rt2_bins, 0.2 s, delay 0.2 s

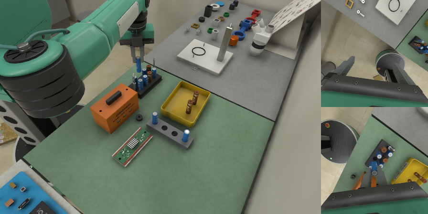R 505 65 136, -1 0 -100, 94 33 -1, 17. L 479 403 305, 0 0 -100, 0 -100 0, 110. Camera 686 -494 582, -10 62 -78, 98 19 3

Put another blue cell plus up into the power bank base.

0 128 128 112 128 128 128 235 128 128 128 128 128 128 0
